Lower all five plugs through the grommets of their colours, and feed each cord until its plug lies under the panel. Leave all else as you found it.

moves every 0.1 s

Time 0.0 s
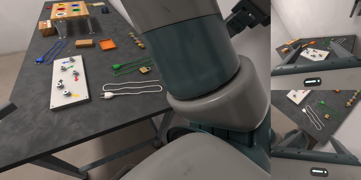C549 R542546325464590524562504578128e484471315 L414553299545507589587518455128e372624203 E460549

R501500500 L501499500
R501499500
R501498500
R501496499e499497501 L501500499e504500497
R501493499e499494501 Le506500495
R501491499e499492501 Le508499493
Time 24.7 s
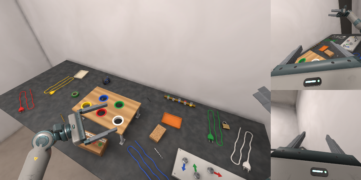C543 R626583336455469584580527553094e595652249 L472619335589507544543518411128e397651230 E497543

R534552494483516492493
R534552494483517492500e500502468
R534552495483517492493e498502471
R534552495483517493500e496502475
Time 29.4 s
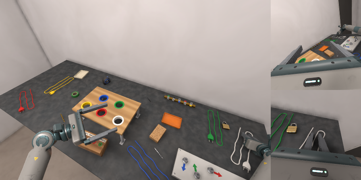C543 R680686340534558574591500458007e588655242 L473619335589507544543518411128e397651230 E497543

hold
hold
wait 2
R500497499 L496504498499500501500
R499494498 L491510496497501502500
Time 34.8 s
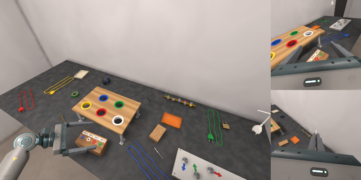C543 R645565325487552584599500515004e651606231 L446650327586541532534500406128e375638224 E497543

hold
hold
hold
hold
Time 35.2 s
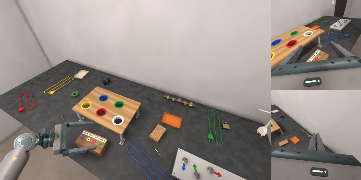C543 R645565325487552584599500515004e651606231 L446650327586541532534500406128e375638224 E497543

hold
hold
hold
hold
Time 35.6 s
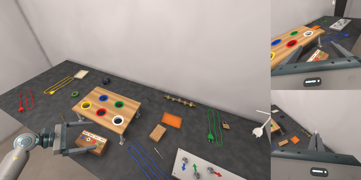C543 R645565325487552584599500515004e651606231 L446650327586541532534500406128e375638224 E497543

hold
hold
hold
hold
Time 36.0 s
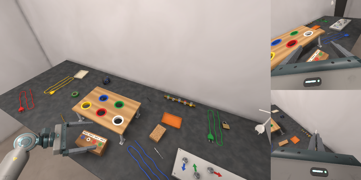C543 R645565325487552584599500515004e651606231 L446650327586541532534500406128e375638224 E497543

hold
hold
hold
hold
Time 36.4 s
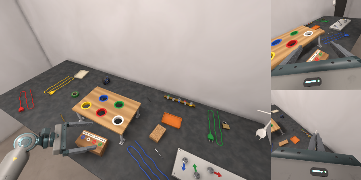C543 R645565325487552584599500515004e651606231 L446650327586541532534500406128e375638224 E497543

hold
hold
hold
hold
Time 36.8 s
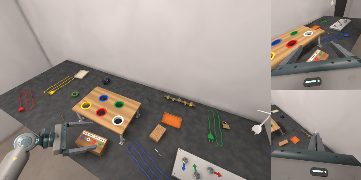C543 R645565325487552584599500515004e651606231 L446650327586541532534500406128e375638224 E497543

hold
hold
hold
hold
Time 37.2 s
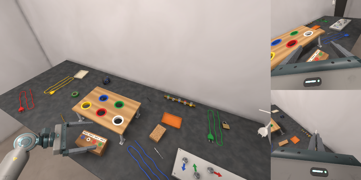C543 R645565325487552584599500515004e651606231 L446650327586541532534500406128e375638224 E497543

hold
hold
hold
hold
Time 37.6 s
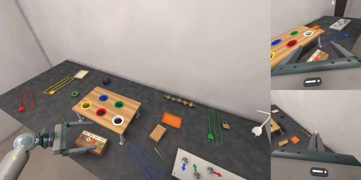C543 R645565325487552584599500515004e651606231 L446650327586541532534500406128e375638224 E497543

hold
hold
hold
hold
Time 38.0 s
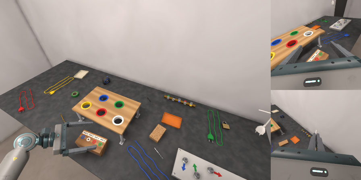C543 R645565325487552584599500515004e651606231 L446650327586541532534500406128e375638224 E497543

hold
hold
hold
hold
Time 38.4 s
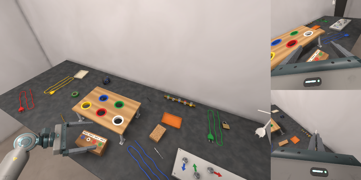C543 R645565325487552584599500515004e651606231 L446650327586541532534500406128e375638224 E497543

hold
hold
hold
hold
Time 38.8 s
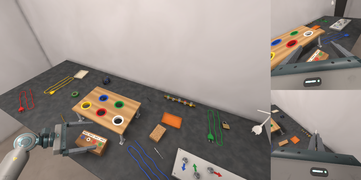C543 R645565325487552584599500515004e651606231 L446650327586541532534500406128e375638224 E497543

hold
hold
hold
hold
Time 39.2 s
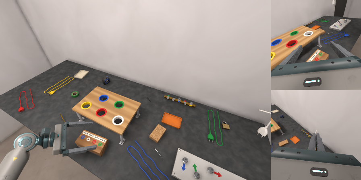C543 R645565325487552584599500515004e651606231 L446650327586541532534500406128e375638224 E497543

hold
hold
hold
hold
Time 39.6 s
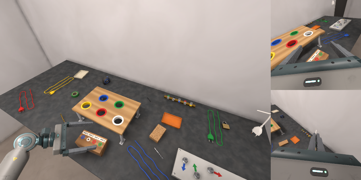C543 R645565325487552584599500515004e651606231 L446650327586541532534500406128e375638224 E497543

hold
hold
hold
hold
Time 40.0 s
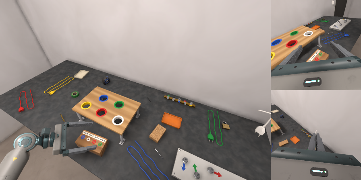C543 R645565325487552584599500515004e651606231 L446650327586541532534500406128e375638224 E497543

B500500502
B500501510
B501502524
B502503539
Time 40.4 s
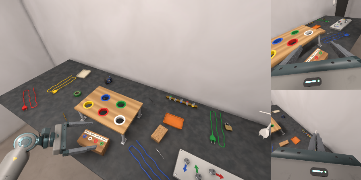C543 R645566325487552584599500516004e650606232 L446650327586541532534500406128e375638224 E497543

B503503552
B503504562
B503505570
B503506576
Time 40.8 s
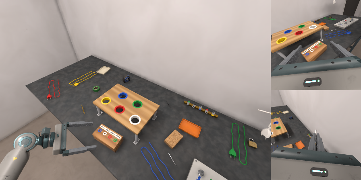C543 R645566325487552584599500516004e651606231 L446650327586541532534500406128e375638223 E497543

B504506578
B504505576
B503505570
B503505563
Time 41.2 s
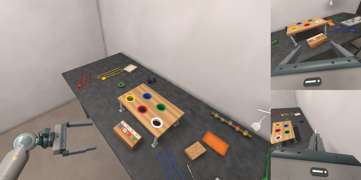C543 R645565325487552584599500515004e651606231 L446650327586541532534500406128e376638223 E497543

B503504553
B502502541
B501502526
B500501512
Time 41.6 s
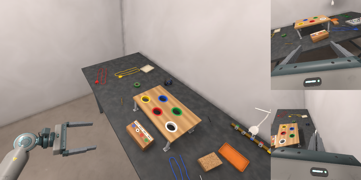C543 R645565325487552584599499515004e651606231 L446650327586541532535500406128e376638223 E497543

hold
R499499498
hold
hold
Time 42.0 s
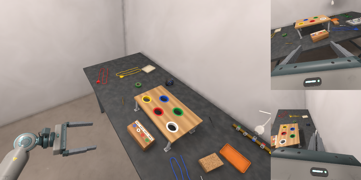C543 R645566325487552584599500515004e651606231 L446650327586541532535500406128e375638224 E497543

hold
hold
hold
hold
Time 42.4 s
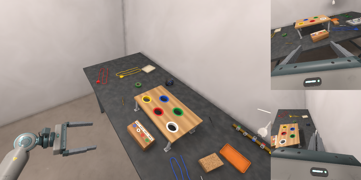C543 R645565325487552584599500515004e651606231 L446650327586541532534500406128e376638224 E497543

hold
hold
hold
hold
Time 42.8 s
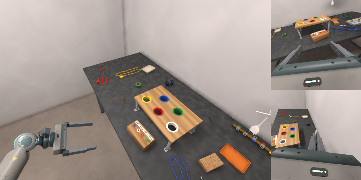C543 R645566325487552584599500515004e651606231 L446650327586541532534500406128e375638224 E497543

hold
hold
hold
hold
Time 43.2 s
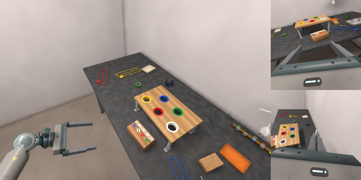C543 R645565325487552584599500515004e651606231 L446650327586541532534500406128e375638224 E497543

hold
hold
hold
hold
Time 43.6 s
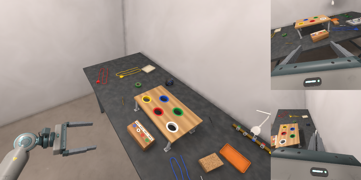C543 R645565325487552584599500515004e651606231 L446650327586541532534500406128e375638224 E497543

hold
hold
hold
hold
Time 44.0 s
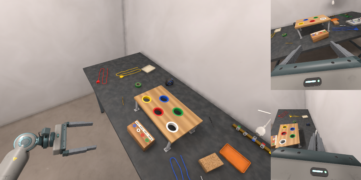C543 R645566325487552584599500515004e651606231 L446650327586541532534500406128e375638224 E497543

hold
hold
hold
hold
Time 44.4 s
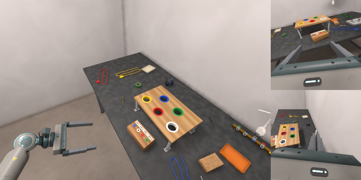C543 R645566325487552584599500515004e651606231 L446650327586541532534500406128e375638224 E497543

hold
hold
hold
hold
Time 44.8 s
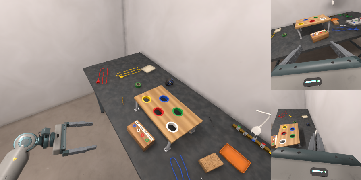C543 R645566325487552584599500515004e651606231 L446650327586541532534500406128e375638224 E497543

R498499500500499500500
R497499501500498500500
R494499503500496500500
R492498505500494500500
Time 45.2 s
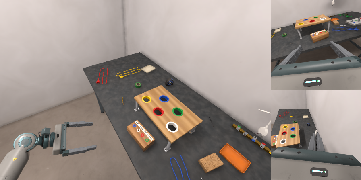C543 R644566326485552584598500517004e651606232 L446650327586541532534500406128e375638224 E497543

R489498508501492500500
R487498511501490500500
R484498513501487501500
R481498516501485500500
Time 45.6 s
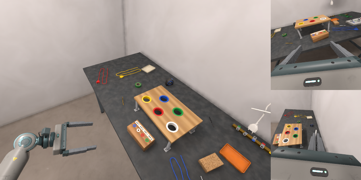C543 R641565329476552582596500528004e652605234 L446650327586541532534500406128e375638224 E497543

R478498518501482501500
R475498520501480500500
R472498520501478501500
R470498520501477500500
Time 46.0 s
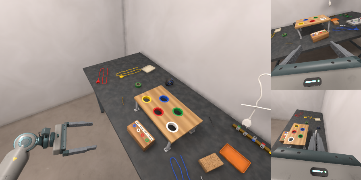C543 R633565336458551575587500549004e654600238 L446650327586541532535500406128e375638223 E497543

R468498518501477501500
R467498515501476501500
R466498511501476501500
R465498508501476500500
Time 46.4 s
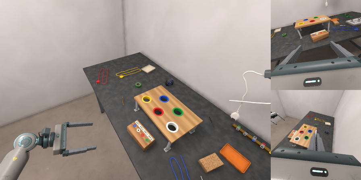C543 R622565343438550561570500571004e657593244 L446650327586541532535500406128e375638223 E497543

R464498505501476500500
R462498502501476500500
R461498498501476500500
R461498495500476500500
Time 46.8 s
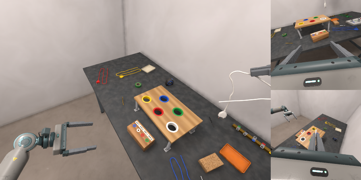C543 R610565344424550541547500588004e660583250 L446650327586541532535500406128e375638223 E497543

R461498493500476501500
R463499492500477501500
R464499492500478501500e499480526
R465499492500479500500e494490533
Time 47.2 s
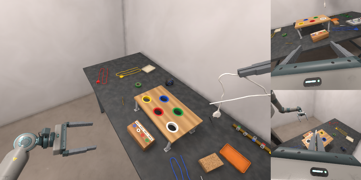C543 R597565343415550519522500598004e661574257 L446650327586541532535500406128e375638223 E497543

R464498492500479500500e487504543
R462499492501478500500e479516553
R460499492501476500500e473522558
R459499492500476500500e470518559
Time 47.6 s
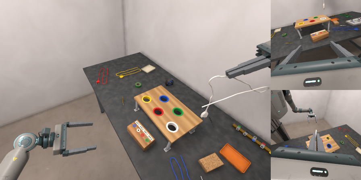C543 R585565341413550497496500600004e656577272 L446650327586541532535500406128e375638223 E497543

R459500491500476499500
R458501491500478499500
R458502491501480499500e474502542
R458504491501482499500e476499537
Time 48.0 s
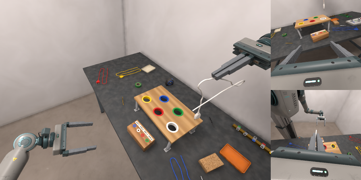C543 R572566338418550474470500595004e646581289 L446650327586541532535500406128e376638223 E497543

R460505491501485498500
R462506492501487498500e478501529
R465506493501490498500e482498524
R469506494501492498500e486495519
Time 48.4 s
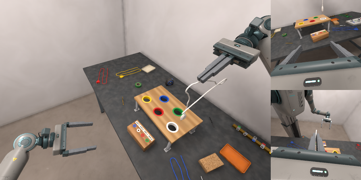C543 R559568336424553461454500589004e640580299 L446650327586541532535500406128e376638223 E497543

R473506494502494498500e488498515
R477506495502496498500e490499512
R481506495e491502509
R486505497501500499500
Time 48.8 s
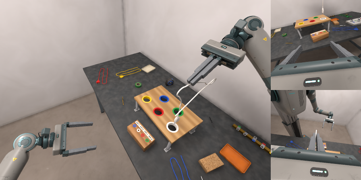C543 R550570335428555458449500586004e637580303 L446650327586541532534500406128e376638223 E497543

R490504497501500499500
hold
hold
hold
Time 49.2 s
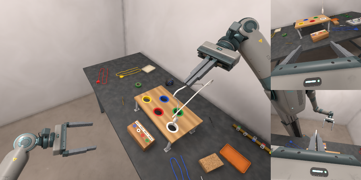C543 R548572335429556458449500586004e636581304 L446650327586541532534500406128e376638223 E497543

hold
hold
hold
hold
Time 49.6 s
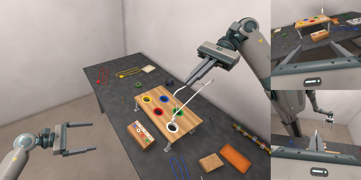C543 R548572335429556458449500586004e636581304 L446650327586541532534500406128e376638223 E497543

hold
hold
hold
hold
